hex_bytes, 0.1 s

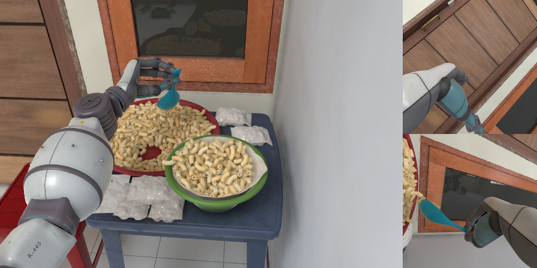R -86 451 839, 90 17 41, -30 -43 85, 0, tips 22 46 153, 33 67 155, 10 65 154. L -827 455 869, 90 2 43, 40 28 -87, 119, tips 21 14 152, 30 -130 154, 6 -130 154. Camera 1351, -1 61 79, 100 2 0

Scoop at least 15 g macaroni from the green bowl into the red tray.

81D8AA7F180E7D971CFFF800800800800800800800800800800800801800800800000800800800800800800800800800
